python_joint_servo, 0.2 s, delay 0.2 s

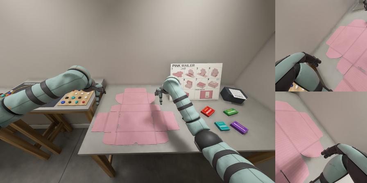R joints 58 20 -11 78 55 -106 48, 652 -162 93, -6 -1 -100, 99 14 -6, 81, tips 13 -10 103, 18 89 104, 3 90 105. L joints 73 62 -47 107 90 -98 83, 566 198 188, -4 0 -100, -100 7 4, 81, tips 13 10 103, 18 -89 104, 3 -90 105. Torso joints 210. Base. Camera 174 -1 543, 78 -2 -62, -2 -100 0
right.servo_j([1.012, 0.351, -0.194, 1.361, 0.966, -1.841, 0.845])
right.gripper.move(0.081)
right.move_thumb(0.013, -0.010, 0.103)
right.move_index(0.018, 0.089, 0.104)
right.move_middle(0.003, 0.090, 0.105)
left.servo_j([1.276, 1.088, -0.827, 1.870, 1.576, -1.715, 1.452])
left.gripper.move(0.081)
left.move_thumb(0.013, 0.010, 0.103)
left.move_index(0.018, -0.089, 0.104)
left.move_middle(0.003, -0.090, 0.105)
torso.move(0.210)
base.move(0.000, 0.000, 0.000)

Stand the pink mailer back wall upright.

right.servo_j([0.955, 0.348, -0.227, 1.330, 0.901, -1.714, 0.789])
left.servo_j([1.211, 0.841, -0.883, 1.543, 1.323, -1.504, 1.210])
